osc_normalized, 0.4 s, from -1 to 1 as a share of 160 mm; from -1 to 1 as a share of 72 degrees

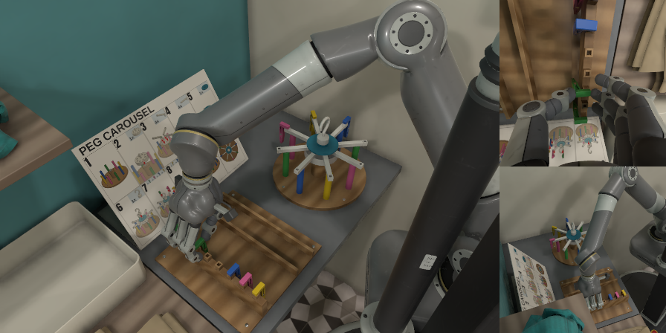R 84 561 86, -15 8 -99, -88 44 17, 26, tips 0 -24 175, 30 30 178, 0 25 181, -30 30 178. Base. Camera -388 292 847, 68 20 -71, 24 -97 -4

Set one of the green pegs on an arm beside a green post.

[0.004, -0.001, 0.324, -0.024, -0.004, -0.100, 0.85, 0.000, 0.000, 0.000, 0.000, 0.000, 0.000, 0.000, 0.000, 0.000, 0.000, 0.000, 0.000, 0.000, 0.000, 0.000]
